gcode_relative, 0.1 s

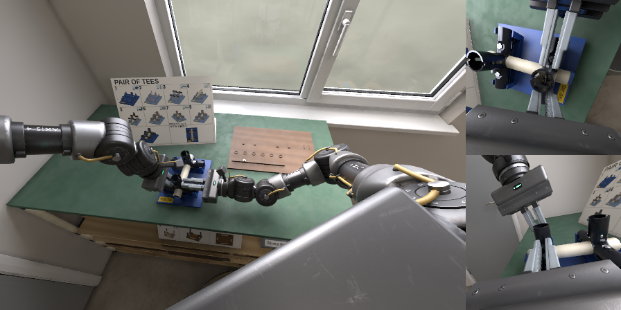R 498 -25 82, 53 85 0, 85 -53 6, 9. L 527 24 84, 17 -21 -96, -82 51 -26, 8. Base. Camera 119 -33 655, 57 -27 -77, -43 -90 0

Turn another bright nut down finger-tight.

T1 G91 G1 X0.9 Y-0.5 Z0.3 A5.6 B8.5 C0.4 S24.2
T2 G91 G1 X0.0 Y0.0 Z0.0 A0.0 B0.0 C0.0 S0.3
